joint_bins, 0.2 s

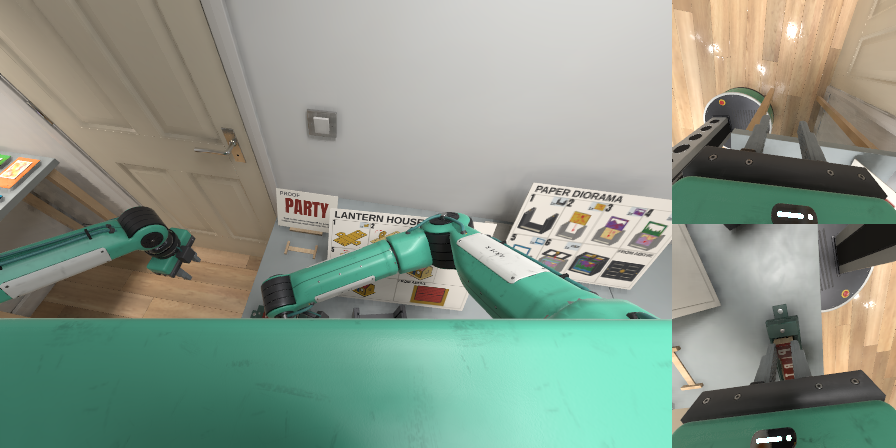R joints 51 0 -108 99 -133 82 28, 282 121 63, 1 1 -100, -99 16 -1, 21. L joints 27 74 -60 118 61 -71 -56, 397 403 143, -1 0 -100, 98 -18 -1, 42. Torso joints 856. Base. Head 0 58. Camera 123 3 812, 53 0 -85, 0 -100 0

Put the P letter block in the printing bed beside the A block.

127 127 127 125 128 127 127 27 128 128 128 128 128 128 128 97 128 128 128 128 128 128
